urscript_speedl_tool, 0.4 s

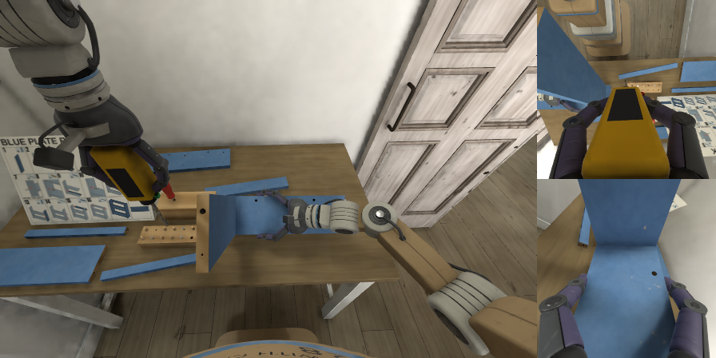R -21 545 344, -86 42 30, 0 -59 81, 103, tips 0 -61 146, 0 58 146. L -211 273 228, 0 100 -3, -100 0 -4, 35, tips 0 26 145, 0 -26 146. Base. Camera 674, 0 75 66, 100 0 0

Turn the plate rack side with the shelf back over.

speedl(in_tool([-0.045, -0.160, 0.024, 0.55, -0.01, 0.87]), a=5) # right
rq_move(78) # right
set_thumb([0.000, 0.000, 0.000]) # right
set_index([0.000, 0.000, 0.000]) # right
speedl(in_tool([0.000, 0.000, 0.000, 0.00, 0.00, 0.00]), a=5) # left
rq_move(215) # left
set_thumb([0.000, 0.000, 0.000]) # left
set_index([0.000, 0.000, 0.000]) # left
set_base([0.000, 0.000, 0.000])
